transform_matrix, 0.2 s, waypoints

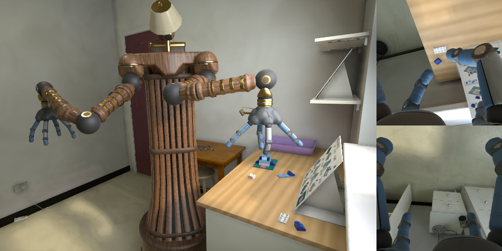R 230 -702 286, 0 0 -100, 98 17 0, 195, tips 0 -110 179, 109 0 179, 0 109 179, -109 0 179. L 669 372 287, -1 0 -100, -98 17 1, 43, tips 0 31 178, 146 0 157, 0 -31 179, -146 0 158. Base. Camera 1487 -11 566, -98 8 -20, 9 100 -4
right matrix: -0.174 0.985 0.000 0.230 0.985 0.174 0.001 -0.702 0.001 0.000 -1.000 0.286; gripper: 0.195; thumb: 0.000 -0.110 0.179; index: 0.109 0.000 0.179; middle: 0.000 0.109 0.179; ring: -0.109 0.000 0.179
left matrix: -0.173 -0.985 -0.008 0.669 -0.985 0.173 0.005 0.372 -0.003 0.009 -1.000 0.287; gripper: 0.043; thumb: 0.000 0.031 0.178; index: 0.146 0.000 0.157; middle: 0.000 -0.031 0.179; ring: -0.146 0.000 0.158
base: 0.000 0.000 0.000

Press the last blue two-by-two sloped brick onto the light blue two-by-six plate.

left matrix: -0.180 -0.984 0.003 0.703 -0.984 0.180 0.001 0.388 -0.001 -0.003 -1.000 0.273; index: 0.145 0.000 0.158; middle: 0.000 -0.032 0.178; ring: -0.145 0.000 0.158
